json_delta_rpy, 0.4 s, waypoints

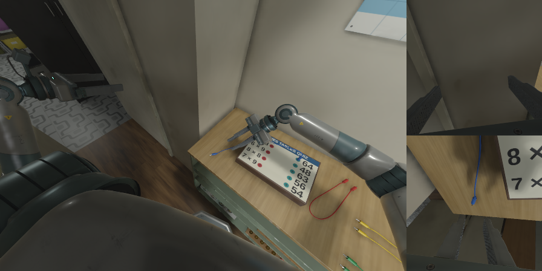R 510 47 920, -30 59 -75, -68 -68 -27, 34. L 418 562 1173, 91 -22 -36, -22 -97 4, 128. Base. Camera 122 32 1471, 55 24 -80, 40 -92 0

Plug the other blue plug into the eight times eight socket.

{"right": {"position": {"x": -15.4, "y": 61.6, "z": -53.0}, "rotation": {"roll": -6.4, "pitch": 14.8, "yaw": -7.1}}, "left": {"position": {"x": 0.1, "y": 0.0, "z": 0.0}, "rotation": {"roll": 0.0, "pitch": -0.1, "yaw": 0.0}}, "base": {"forward": 0.0, "left": -0.2, "turn_left": 0.0}}
